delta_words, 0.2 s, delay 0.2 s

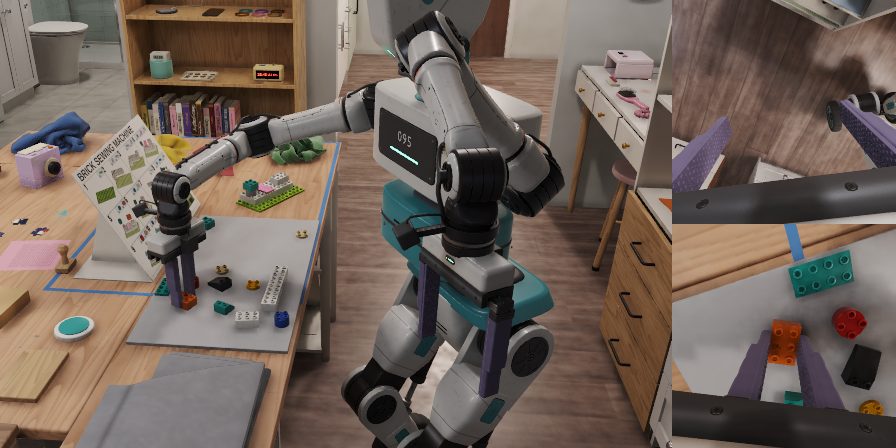R -327 833 1286, 0 100 0, 51 0 86, 30. L 163 574 748, 0 100 0, -45 0 89, 128. Base. Camera 861, 0 45 89, 100 -1 0

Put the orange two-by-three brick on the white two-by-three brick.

R right 3 up 23 away 11 ccw 1 close 30
